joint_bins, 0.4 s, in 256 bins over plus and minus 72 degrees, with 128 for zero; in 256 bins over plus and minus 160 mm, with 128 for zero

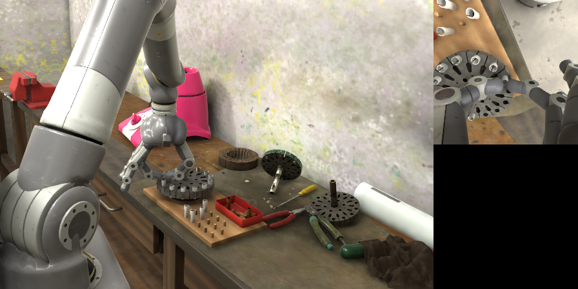R joints -35 30 22 102 -30 59 -113, 388 433 70, 0 0 -100, -95 31 0, 5, tips 0 -16 158, 30 95 176, 0 12 160, -30 104 173. Torso joints 631. Camera -4 -672 611, 41 84 -35, 91 -42 5

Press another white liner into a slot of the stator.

128 129 128 129 128 126 129 0 128 128 128 128 128 128 128 128 128 128 128 128 128
